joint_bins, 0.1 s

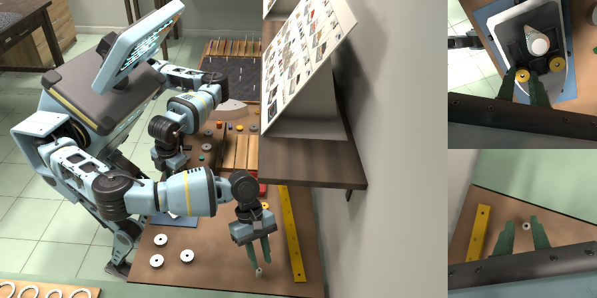R joints 134 24 -98 58 -111 81 77, 756 -287 71, 38 -33 -86, -66 -75 -1, 28. L joints 132 -5 -85 94 97 -93 -6, 392 -115 63, -1 0 -100, 96 -26 -1, 23. Torso joints 254. Base. Camera 865 -768 862, -31 70 -65, 92 39 -1

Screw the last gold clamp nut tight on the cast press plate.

127 128 128 128 128 128 128 64 130 128 126 128 130 131 169 87 129 128 128 128
